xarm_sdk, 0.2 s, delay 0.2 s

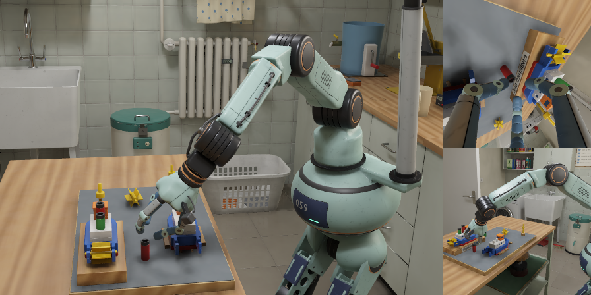R 674 127 106, 41 -41 -82, 58 -57 58, 32, tips 0 -24 146, 21 12 146, -21 12 147. Base. Camera 1234 1145 676, -56 -76 -31, -81 58 3
arm.set_servo_cartesian([674.4, 126.9, 105.8, 144.6, 0.4, 45.2])
arm.set_gripper_position(194)
arm.move_thumb(0.0, -24.3, 146.5)
arm.move_index(20.9, 12.3, 146.4)
arm.move_middle(-21.0, 12.1, 146.6)
base.move(0.0, 0.0, 0.0)

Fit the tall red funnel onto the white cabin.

arm.set_servo_cartesian([673.2, 125.0, 89.3, 145.1, 0.6, 44.8])
arm.move_thumb(0.0, -24.4, 146.5)
arm.move_index(20.3, 12.0, 146.6)
arm.move_middle(-21.1, 12.1, 146.5)
